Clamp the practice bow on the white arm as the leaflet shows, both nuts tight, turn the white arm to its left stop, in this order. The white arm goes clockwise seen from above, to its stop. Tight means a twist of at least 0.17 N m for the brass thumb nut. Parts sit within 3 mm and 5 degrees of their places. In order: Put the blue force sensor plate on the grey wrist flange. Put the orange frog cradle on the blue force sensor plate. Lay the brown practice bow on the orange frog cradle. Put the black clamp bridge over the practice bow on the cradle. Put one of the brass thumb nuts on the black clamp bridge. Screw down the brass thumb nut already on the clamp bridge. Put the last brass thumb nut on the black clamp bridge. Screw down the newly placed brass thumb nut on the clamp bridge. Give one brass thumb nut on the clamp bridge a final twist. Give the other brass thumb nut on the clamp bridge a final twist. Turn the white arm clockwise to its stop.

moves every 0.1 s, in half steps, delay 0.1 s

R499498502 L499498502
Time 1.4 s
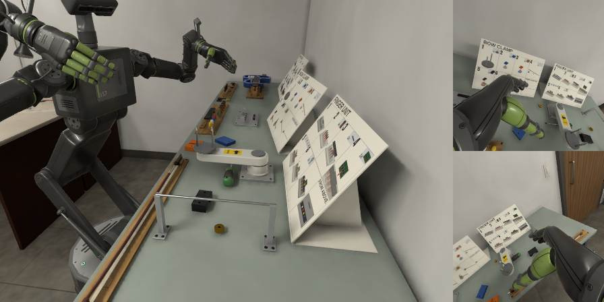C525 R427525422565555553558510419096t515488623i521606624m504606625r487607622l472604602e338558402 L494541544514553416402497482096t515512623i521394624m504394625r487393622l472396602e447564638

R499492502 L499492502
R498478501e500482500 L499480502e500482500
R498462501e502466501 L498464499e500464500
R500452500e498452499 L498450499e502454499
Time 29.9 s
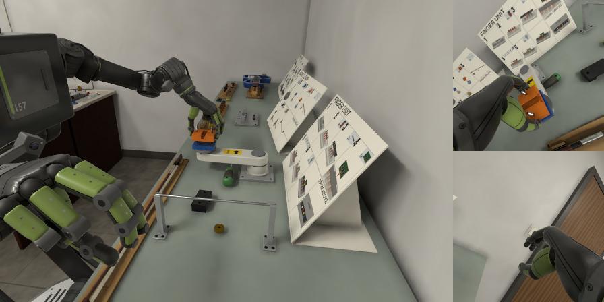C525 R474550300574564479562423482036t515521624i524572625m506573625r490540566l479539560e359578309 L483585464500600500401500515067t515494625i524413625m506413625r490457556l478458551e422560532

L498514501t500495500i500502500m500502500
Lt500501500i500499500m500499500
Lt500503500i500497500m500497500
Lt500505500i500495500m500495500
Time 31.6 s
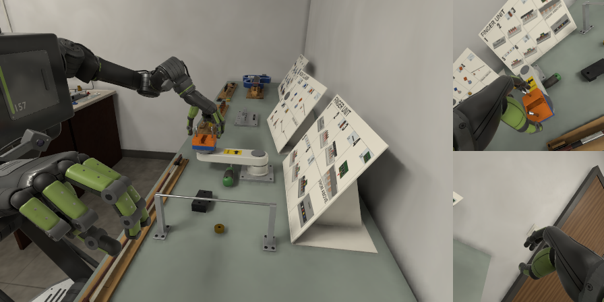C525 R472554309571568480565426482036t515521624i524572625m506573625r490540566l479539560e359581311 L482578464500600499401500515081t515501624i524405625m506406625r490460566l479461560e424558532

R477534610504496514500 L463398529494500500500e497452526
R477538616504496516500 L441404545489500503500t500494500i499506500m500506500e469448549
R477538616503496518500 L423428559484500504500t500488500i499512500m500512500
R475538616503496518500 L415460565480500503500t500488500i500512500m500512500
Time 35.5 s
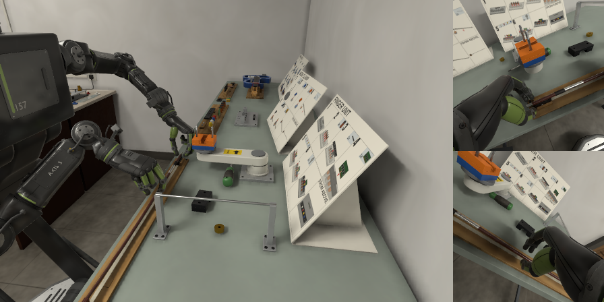C525 R449610414525597496596474488019t515531623i523564625m506565624r490540565l479539559e371606366 L461609479495594466401500515016t515468623i524438625m506435624r490460565l479461559e390544555

L498498499i500497501
hold
R498498499501498498500t499500500i500499500 L501498498t500498500m500501500
R498500499t500505499i500497499m500498499r500500499l500500499 L502500499t500493498i500502499m500503499r500500499l500500499
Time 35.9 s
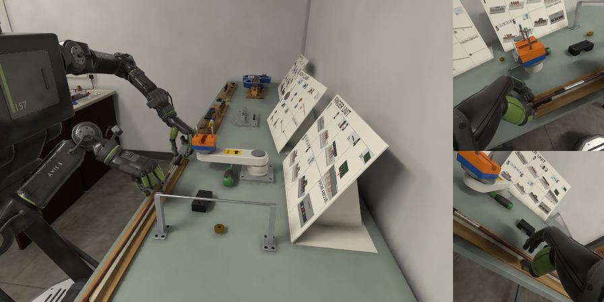C525 R449610413526597496596474489022t515529624i524565625m506566625r490540566l479539560e371606365 L461609479495594466401500515022t515472624i523435625m506435625r490460566l479461560e390544555

R498500499502498501500t500501500i500499500m501500500r500500499l499500500 Lt500497500i500501500m500501500r500500499
Rt501505499i500498499m500498499l500500499 Lt500494498i500503499m500502499
Rt501509498i499496499m500496499r500500497l501500497 Lt501491498i499505499m500504499r500500497l501500497
Rt500500501i500499501m500498501r500500501l501500500 Lt500502501i500501501m500501501r500500501l501500501
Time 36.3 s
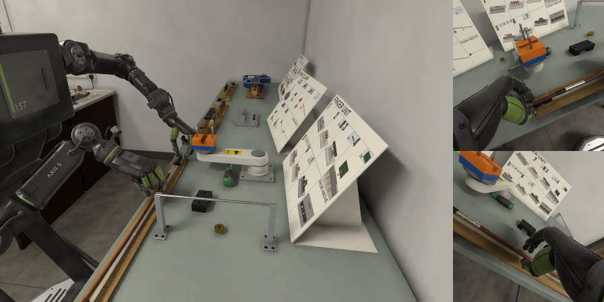C525 R449611414526597497596474490016t515532623i524563625m506564624r490540565l478539559e371606365 L461609479495594466401500514014t515466623i523437625m506437624r490460565l478461559e390544555

Rt499500501i500499501m500498501 Lt500502501i500499501m500499501r500500501l500500501
Rt499499502i501498501m500497501l500500502 Lt500497499i500502499m500502499r500499500l500499500
Rt500502501i500495500m500496500 Lt501488496i499506498m500506497r500500497l501500497
Rt500504500i500495500m500495500 Lt499500501i501502501m500503501r500500501l500500501
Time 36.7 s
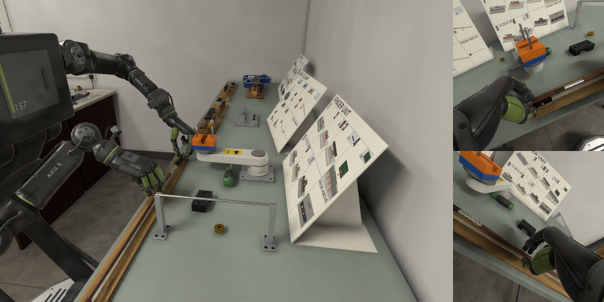C525 R449611414526597497596474490011t515534624i524560626m506560625r490540566l479539559e371606365 L461609479495594466401500514009t516463623i523440624m506439624r490459565l479461558e390544555

Rt500505500i500494500m500495500 Lt499507502i501496501m500502502
Rt500505500i500494500m500495500 Lt500503501i500498500m500498501l500500502
Rt500504500i500499500m500495500 Lt501493498i499504498m500503498r500500499l500500499
Rt500503500i500499500m500497500 Lt501486496i499508498m500505497r500500497l501500497
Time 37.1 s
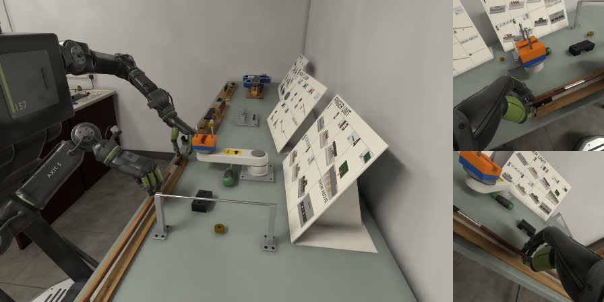C525 R449610414526597497596474490000t515540625i524554626m506554625r490540566l479539559e371606365 L461609479495594466401500514011t515465624i523438625m506441625r490460566l479461560e390544555

Rt500505498i499496499m500498499r500500499l500500499 Lt500502501i500503501m500503501r500500501l501500500
Rt500507497i499495498m500497498r500500497l500501498 L501498498t500503501i500497501m500498501r500500502l500500501
Rt501507497i499495498l501500497 Lt500496499i500500499m500500499r500500501l500500501
Rt501507497i499496498m500497498r500500497l501500497 Lt501489496i500503498m500503498r500500497l500500498
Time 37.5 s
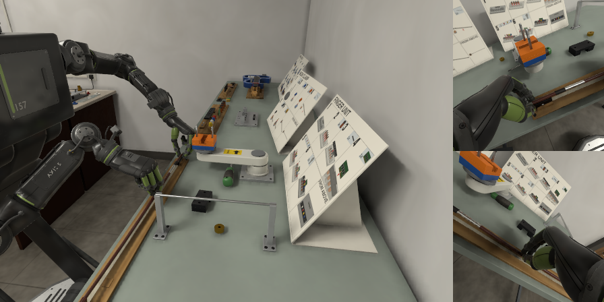C525 R449610414526597497596474490000t515543623i523552625m506553625r490540564l479539558e371606365 L461609479495594466401500514008t515465624i523441625m506443625r490460566l479461559e390544554

Rt501504499i499497499m499498499r500500497l500500498e520494483 Lt501487495m500504498
R498500499t501505499i499496499m499497499l500501498e548484458 Lt501489496i499504499m500504498r500500497l501499497
Rt501506498r500501498e566474444 Lr500500497
R498498499t501507497i499495498m500496498r500501498l500501498e572466444 Lt501491497i499505499r500500497l501499498
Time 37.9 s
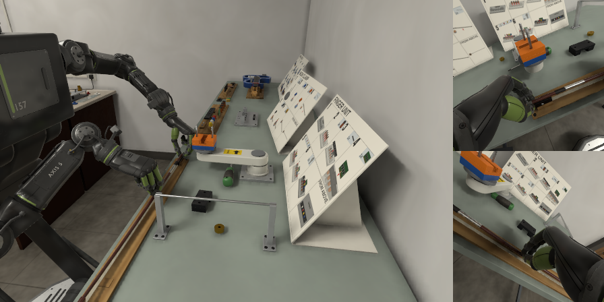C525 R449610414526597497596474489000t515544624i523552625m506553625r490540561l479540555e379603357 L461609479495594466401500514003t516461623i523442624m507444624r490460562l479460556e390544554

R498498499500498500500t501508497i499495498r500501498e575460449 Lm499504499r500500497l500500498
Rt501509496i499494497m500495497r500501498l500501498e573456455 Lt501494499i500502500m499502500r500500497l500500498
Rt502510496r500501498l500501498e571452462 Lt501493498i500502499l500500498
R498498499500500500500i498494498r499501498e569446470 Lm500502499r500499498l500499498
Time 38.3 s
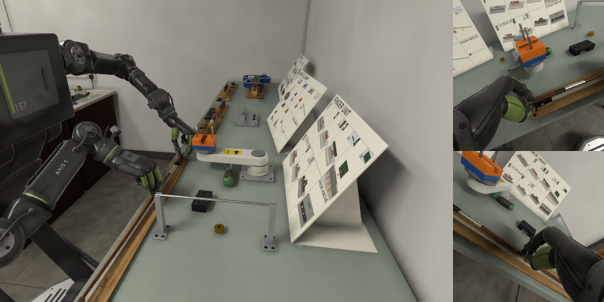C525 R449610414526596497596474490000t515544623i524551625m506553624r490541559l478541553e395593347 L461609479495594466401500514003t515462624i523442625m506444624r491460559l479460553e390544555

R498498501r499501498e567442476 Lt501491497i499504499m500504499
Rl500500499e566438481 Lr499499499l500499499
Rr500501499e562436487 Lt501490497r499499499l500499499
Rr500501499e559434492 Lt501489496i500504498m500504498
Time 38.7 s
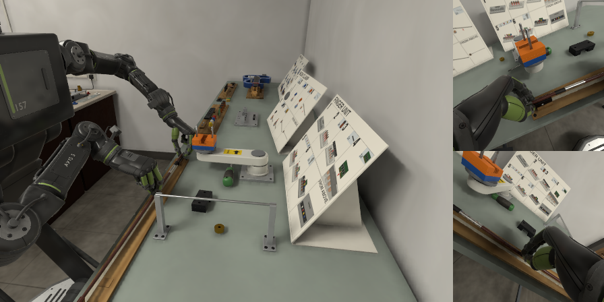C525 R449610414526596498596473489000t515544623i523551625m506552624r490542557l478542551e409580342 L461609479495594466401500514003t515461624i523443625m506445625r490459557l478459552e390544555

R496500499e557430498 Lt501492498i500503499m500502499r500499499
R496500499498498501500t501508497i499495498e555428503 Lr500499499
Rt501505498i499496498m500497499e552426509
Rt501507498r500500501l501500501e547424516 Lt501492497r500499499
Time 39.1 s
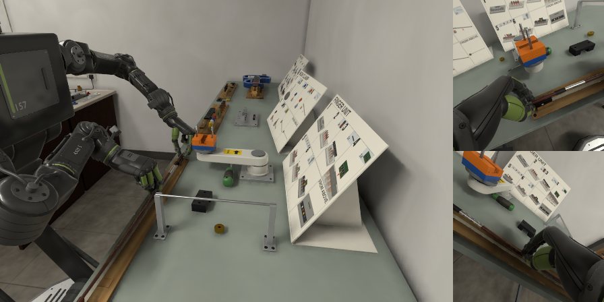C525 R449610414526596497596474490000t515544623i523551625m506553624r490543556l478542551e421564342 L461609479495594466401500514003t515462624i523443625m506445625r490458556l478458551e390544554

R496500501500500500500t501508497i499495498m500496498e546424522
Rt502509497m499495498e544418529
Rt502510496i499494498e537420531 Lt501491497m500503498
R498490499m499494497r500500499l500500499e524438526 L498486499t501490497
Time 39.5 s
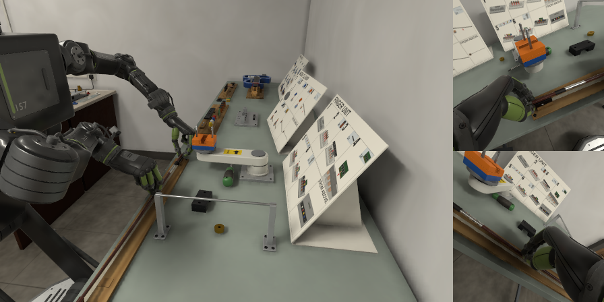C525 R449610414526596497596474490000t515545623i524552625m506553625r490543557l479542552e430547347 L461609479495594466401500514003t515462624i523443625m506445625r490457556l478458551e390544554

R497474497 L499472498t501488496i499504499m500504498
R497454497t501506498i498496498m500496498 L499452498t501489496
R497434497t501505498m500497499l500500501e505462491 L498434499t501494498i499504499m500502499
R497420497r500500501e505450497 L498420499t500497499
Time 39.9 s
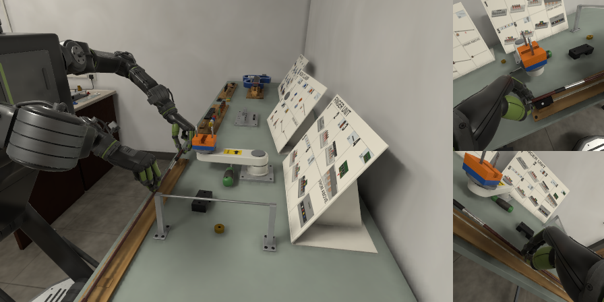C525 R449604413526597497596474489000t515545623i524551625m506552624r490543556l478542551e431539347 L461602479496594466401501514000t516455622i523444624m506447623r490457556l478458551e390538556

R498410499t501507497i499495498 L501408498t500501501i501500500m500499501
R498408499t501508497m500496498 L499406498t499506502i501498501m500498502r500501503l501501503
R499406498498498499500t502509497i499494498 L501402498t499502502i501502501m500502501r500503510l501503509
R504410493r500500499l501500499e495418490 L507406496t499500502m500504501
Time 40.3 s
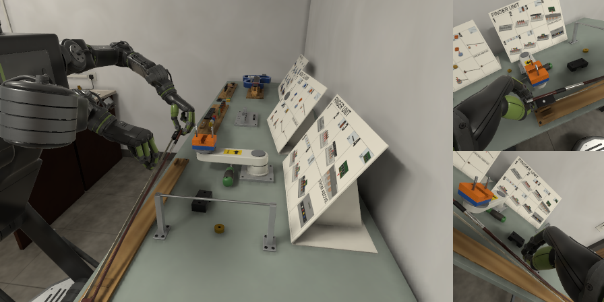C525 R449584414526597497596474489000t515544623i524551625m506552625r490543557l478542552e432528345 L461583479495594466401500514000t515459623i524443625m506445625r490458558l479459553e389530557

R515412492t501501500i499498500m500500499r500501498l500501498e489408488 L519410491i500505500e523524494
R535424487m500500499r500500499l501500500e484434477 L540424484t500497499i499502499m500501499l500500501e555564483
R557442481t500501500m500499500r500499502l501499502e482474461 L560442478500498500500t501492497i499504499m500504498r500499499l500499499
R574466475m500499500r500499503l501498503e484500462 L572468473499498502500t501488495i499506498m499506497r500500497l500500497
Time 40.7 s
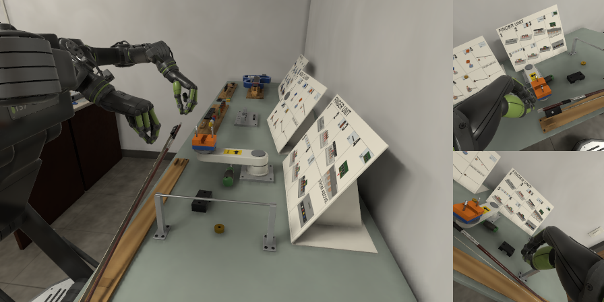C525 R455567412526596497596474490000t515544624i523552626m506553624r490543556l478542551e428514340 L467565477496594466401501515000t515458625i523447625m506448625r490460566l479461560e400541552

R572484475r500499503e487506471 L570488472t501486495i499507498m499507497r500500497l501500497
R538494484i500497499m500498500l500500502 L539498482t501486495m499507497r500500497l501500497
R506496493l500500501 L506498495501500498500m500507497r500500497l501499497
Rt501503499 Lr500500497
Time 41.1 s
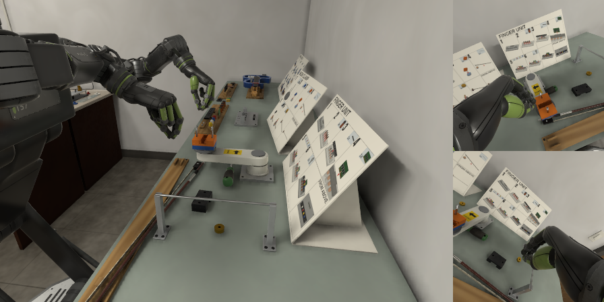C525 R467564407525597497596474490000t515543624i524551626m506552625r490542560l479540554e426515335 L480563473494594466401499514000t515456624i524449625m506450625r490460562l479461556e410549546

Lt501490496i498504498m500505497r500500497l500500498
L499498498t500498499i499501499m499502499r500499497l500500498
Li500501500m499501499r500499499l500499499
L499498498i500501500r500499500l500499500
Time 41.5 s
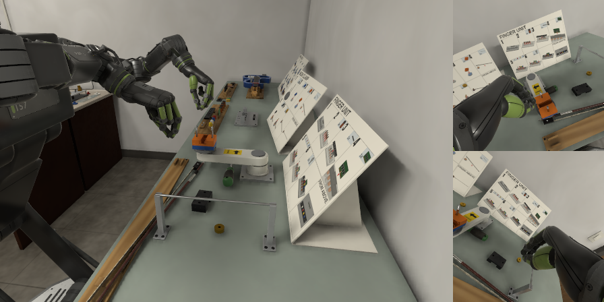C525 R467564408526596497596474490000t515543624i524551626m506552625r490542560l478540554e426515335 L479563473495594466401500514000t515457624i523448625m506449625r490460558l479460553e410549546

Lt500501500i500495502m499503497
Lt500518503i501480504m499510486r500499501
Lt500531503i497462502m499513467r500500502l500500502
Lt498548498i494457497m500506460r500502503
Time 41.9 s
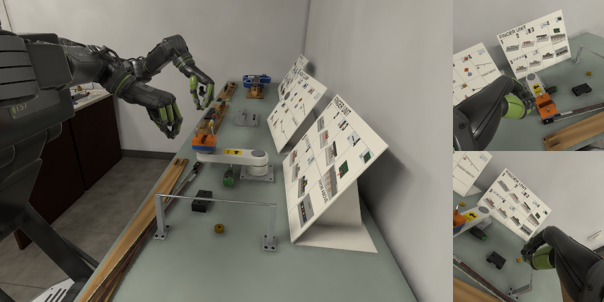C525 R467564407526596497596474490000t515543624i524551626m506552625r490542560l478540554e426515335 L479563474495594466401500514006t515467626i525434629m505457615r490459559l479459554e409548546

L499498498t500536497i492470495m501497467r500501506l501502503
Lt500525496i494481495l501502503
Ll500501504
Lm501499498r499500502l500500502
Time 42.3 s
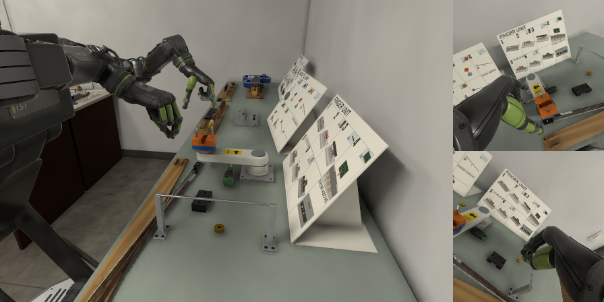C525 R467564407526596497596474490000t515543624i524551626m506552625r490542560l478540554e426515335 L479563473495594466401500514068t515510624i516398625m506457576r491460565l479461557e410548546

R496498499r500500501 L498500499t500496501i499505501l500500502
R494508500502500507500t500499500i500501500m500502500r500499502l501500501 L500514506498502499500t500484502i499512501
R491524502504500516500t500491501i501508501m500509500r500500502l500500502 L504532514496504501500t500484501i500511500
R491540504505502526500t500485500i501514500m500511500r500500502 L507560525491506502500t500488500i500506499
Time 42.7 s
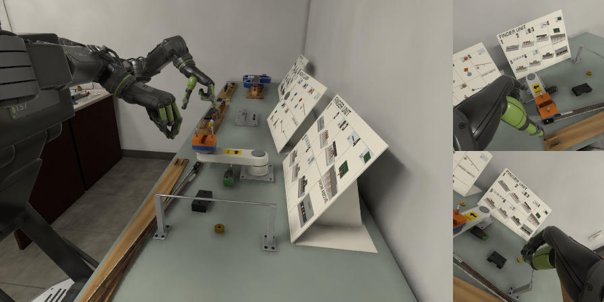C525 R466566408523597498597477490000t515542624i524552626m506553625r490541561l479540555e427516335 L479565474495594465401500515055t515502625i515407627m507457574r490460566l479461560e407549547

R488550505505502533500i500513500m500512500r500500502l500500502 L513584535489508503500t500491499i500508499
R488556507507502535500t500492500i499508499m500507500r500500502 L514602539487510502500t500488500i500511500
R486558506508502538500r500500502l500500502e505530506 L513610535487510502500t500487500i500511500
R486556504508502538500r500500502 L507608519489508501500t500489500i500512500
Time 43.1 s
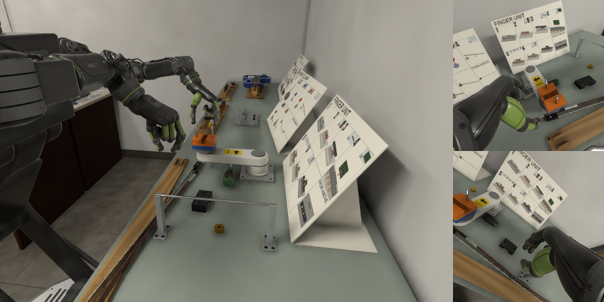C525 R463577410498600502599502488022t515528624i524565625m506566625r490541564l478540557e428523336 L483584481490590457402499522035t515488624i515418625m507457574r490460566l479461560e400552549

R486556504507502535500 L500598500494506500500t500491500i500512500
R486558504507502535500r500499501l500499501 L495574488498504501500t500492500i500511500
R486556504507502535500 L492546483t500496500i500506500
R488544505506502529500l501499501 L493520488t500497500
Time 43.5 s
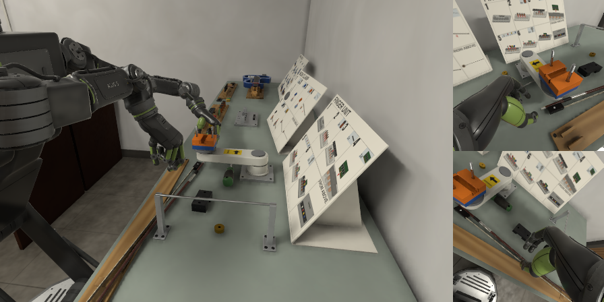C525 R459590411471595508595530487024t515527624i524566625m506566625r490541566l478540559e428531337 L483603481487587453404499527017t515476625i515432626m507457574r490460566l479461560e399559547

R491532504505502520500 L495504494501500498500i500504499
R493516502503500511500 Lt501494498i501507498m500500498r500499498l500499498
R496504499 Lt500498500i500499500m499500500r500500499l500499500
L499496498i500497501
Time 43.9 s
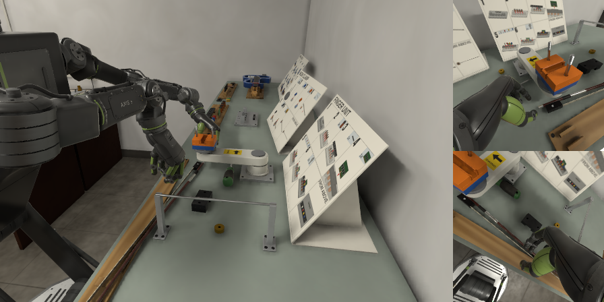C525 R458596412459590511590543487024t515527624i524566625m506566625r490540566l479539560e428535338 L483605480487588453404500527010t516472624i516438624m507457573r490460565l478461559e399559547

Lm500500501r500500501
hold
hold
L497510489t500496499i500503499
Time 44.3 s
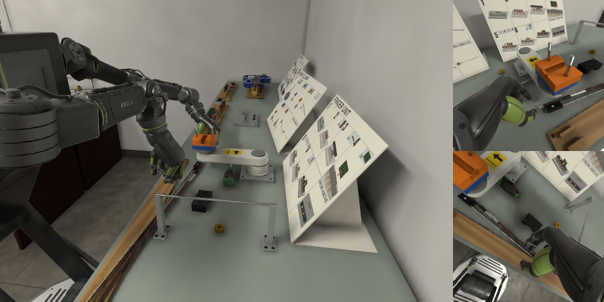C525 R458596412459590511590542487024t515527624i524566625m506566625r490540566l479539560e428535338 L483605480487588453404500527013t515473625i516434626m506457574r490460566l478460560e399559546

L495522480t500492498i500508498m500500498r500500498l501500498
L493530473500502500500t500497499i500503499m499500500r501500500l501501500
L493532473t501494499i501505499m500500499r500500498l500500499
L493528479t501491498i501508498m500500497r500500497l500500497
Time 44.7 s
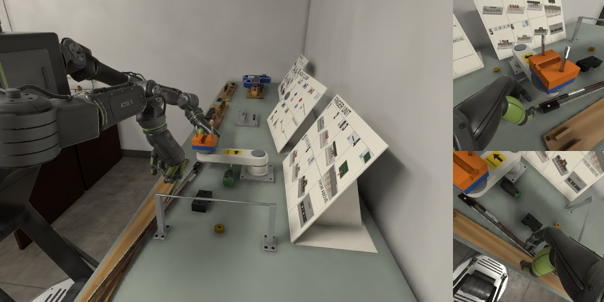C525 R458596412459590511590542487024t515527624i524566625m506566625r490540566l479539560e428535338 L482611476487587453404500527005t515467623i516439624m506457573r490460565l479461559e400564544

L496518486t501490497i501509497l501500497
L496508493t499506502i499494502m500500502r500500502l500500501
Lt499510503i499491503m500500502r500500502l500500502
Lt498512503i498490503m500500502r500500502
